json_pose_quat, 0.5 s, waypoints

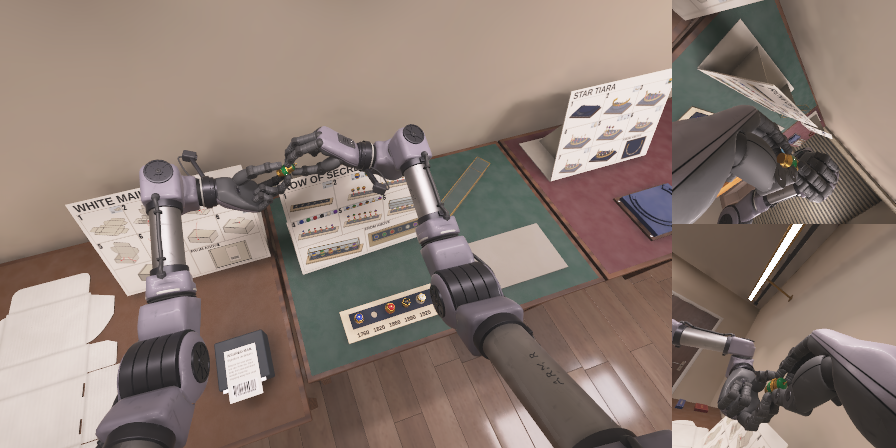R 657 -61 378, 10 91 -40, 27 36 89, 12, tips 15 33 124, 22 61 125, 5 60 125, -12 43 56, -28 40 51. L 661 -32 368, -3 -92 38, -4 38 92, 18, tips 16 -31 124, 22 -64 125, 5 -64 125, -12 -43 56, -28 -40 51. Base. Head -17 60. Camera 224 -20 877, 47 -15 -87, -30 -96 0
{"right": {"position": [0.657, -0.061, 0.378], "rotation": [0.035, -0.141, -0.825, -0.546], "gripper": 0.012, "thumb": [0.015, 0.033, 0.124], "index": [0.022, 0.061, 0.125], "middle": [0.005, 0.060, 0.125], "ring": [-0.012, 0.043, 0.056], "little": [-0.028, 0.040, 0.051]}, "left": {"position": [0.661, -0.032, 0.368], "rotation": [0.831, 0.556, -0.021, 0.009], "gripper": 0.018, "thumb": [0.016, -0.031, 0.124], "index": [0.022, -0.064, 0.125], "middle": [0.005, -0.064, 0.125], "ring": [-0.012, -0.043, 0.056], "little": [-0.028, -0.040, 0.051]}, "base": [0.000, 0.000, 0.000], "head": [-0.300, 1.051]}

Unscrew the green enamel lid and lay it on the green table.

{"right": {"position": [0.657, -0.060, 0.377], "rotation": [0.167, -0.353, -0.770, -0.504], "gripper": 0.000, "thumb": [0.016, 0.047, 0.119], "index": [0.021, 0.051, 0.122], "middle": [0.005, 0.056, 0.123], "ring": [-0.012, 0.042, 0.056], "little": [-0.027, 0.040, 0.051]}, "left": {"position": [0.660, -0.032, 0.369], "rotation": [0.815, 0.539, -0.124, 0.175], "gripper": 0.027, "thumb": [0.016, -0.027, 0.124], "index": [0.022, -0.068, 0.125], "middle": [0.005, -0.069, 0.124], "ring": [-0.012, -0.042, 0.060], "little": [-0.028, -0.039, 0.054]}}
